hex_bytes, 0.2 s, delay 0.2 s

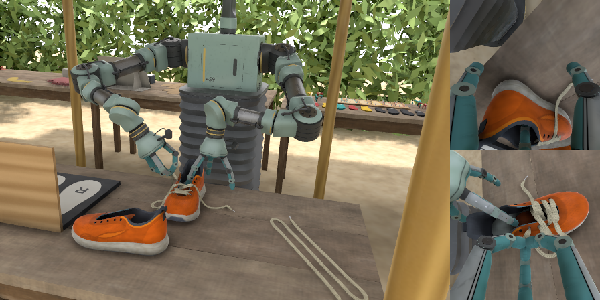R -150 446 1075, 59 81 0, -66 48 -57, 0, tips 0 -7 134, 6 4 135, -5 3 133. L -29 491 1142, -8 100 -5, 91 5 -41, 142, tips 0 82 146, 71 -41 147, -71 -41 147. Base. Camera 535, 1 32 95, 100 -5 0

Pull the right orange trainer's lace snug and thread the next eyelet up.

8018077FF8137F87FBFFF8008008008008008008008008007F980380D800800800000800800800800800800800800800800800800
